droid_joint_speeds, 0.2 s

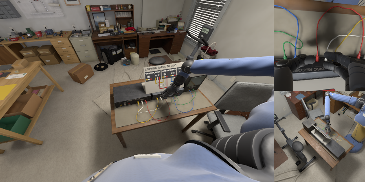R joints 96 72 -117 120 -61 -10 47, 599 -435 102, 11 11 -99, 3 99 11, 22, tips 0 -23 159, 15 22 160, -15 22 160. Torso joints 777. Base. Camera 132 -27 810, 65 -15 -75, -23 -97 0

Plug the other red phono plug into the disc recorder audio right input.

[0.25, 0.16, 0.10, 0.40, -0.46, 0.00, 0.33, 0.85, 0.000, 0.000, 0.000, 0.000, 0.000, 0.000, 0.000, 0.000, 0.000, 0.021, 0.000, 0.000, 0.00]
